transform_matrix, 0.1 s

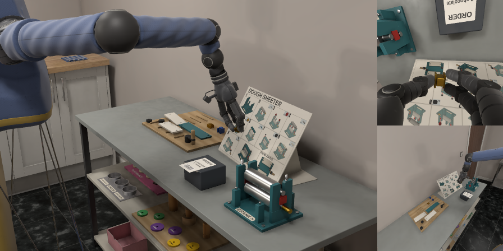R 810 -481 212, 32 -10 -94, -5 99 -12, 17, tips 0 -21 176, 15 19 177, -15 18 178. Base. Camera 195 -2004 812, 26 90 -34, 96 -28 -3
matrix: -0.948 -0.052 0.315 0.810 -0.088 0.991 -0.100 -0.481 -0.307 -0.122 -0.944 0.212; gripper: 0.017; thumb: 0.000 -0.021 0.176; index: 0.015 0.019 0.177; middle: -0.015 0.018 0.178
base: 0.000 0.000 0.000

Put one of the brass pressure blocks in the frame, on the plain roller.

matrix: -0.948 -0.071 0.311 0.811 -0.117 0.984 -0.134 -0.535 -0.297 -0.163 -0.941 0.226; gripper: 0.002; thumb: 0.000 -0.013 0.173; index: 0.015 0.014 0.175; middle: -0.015 0.012 0.175
